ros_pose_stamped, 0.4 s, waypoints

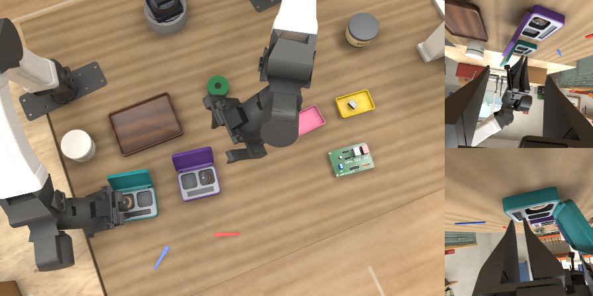R 395 -291 914, 24 68 -69, -94 34 1, 13. L 379 -44 1007, -6 -76 -65, 100 -8 0, 75. Camera 570 -152 1817, -22 12 -97, 47 88 0
right_pose: {position: {x: 0.3947, y: -0.2910, z: 0.9143}, orientation: {x: -0.525, y: 0.754, z: 0.230, w: 0.320}}
right_gripper: {position: 0.0129}
left_pose: {position: {x: 0.3788, y: -0.0437, z: 1.0073}, orientation: {x: 0.669, y: 0.614, z: -0.307, w: 0.284}}
left_gripper: {position: 0.0745}

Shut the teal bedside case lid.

right_pose: {position: {x: 0.3890, y: -0.2891, z: 0.9580}, orientation: {x: -0.546, y: 0.737, z: 0.202, w: 0.343}}
left_pose: {position: {x: 0.3788, y: -0.0437, z: 1.0072}, orientation: {x: 0.669, y: 0.614, z: -0.307, w: 0.285}}
